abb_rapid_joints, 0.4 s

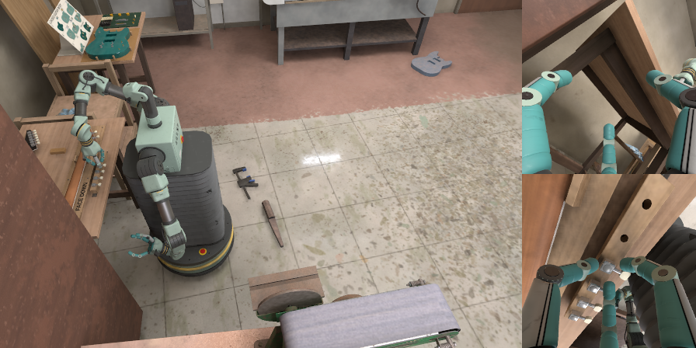R joints 119 13 -110 115 -91 81 69, 381 -7 906, 0 0 -100, -100 0 0, 32, tips 0 -24 146, 21 13 147, -21 13 146. L joints -15 34 -59 63 -72 -139 26, 225 321 629, 82 -1 57, -56 -6 82, 104, tips 0 60 146, 52 -30 147, -52 -30 147. Torso joints 244. Base. Camera -398 1419 2339, -4 -66 -75, -100 9 -3
T_ROB_R: MoveAbsJ [119.0,12.9,-109.6,114.7,-91.0,80.8,69.4], vmax, fine, tool0;
T_ROB_R: g_MoveTo 32.5;
T_ROB_R: Set_thumb [0.0,-23.9,146.1];
T_ROB_R: Set_index [20.9,12.6,146.8];
T_ROB_R: Set_middle [-21.0,12.5,146.5];
T_ROB_L: MoveAbsJ [-14.5,34.3,-59.4,62.5,-72.4,-138.7,26.2], vmax, fine, tool0;
T_ROB_L: g_MoveTo 103.8;
T_ROB_L: Set_thumb [0.0,60.0,146.5];
T_ROB_L: Set_index [51.9,-30.0,146.6];
T_ROB_L: Set_middle [-51.7,-29.9,146.6];
Set_torso [243.9];
Set_base [0.0,0.0,0.0];

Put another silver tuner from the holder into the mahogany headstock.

T_ROB_R: MoveAbsJ [117.9,12.9,-110.3,115.4,-92.4,79.6,70.8], vmax, fine, tool0;
T_ROB_R: g_MoveTo 32.9;
T_ROB_R: Set_thumb [0.0,-23.4,146.1];
T_ROB_R: Set_index [20.8,12.9,146.7];
T_ROB_R: Set_middle [-21.7,13.0,146.5];
T_ROB_L: g_MoveTo 104.5;
T_ROB_L: Set_thumb [0.0,59.8,146.5];
T_ROB_L: Set_index [52.2,-30.1,146.6];
T_ROB_L: Set_middle [-52.0,-30.0,146.6];
Set_base [0.1,0.0,0.0];
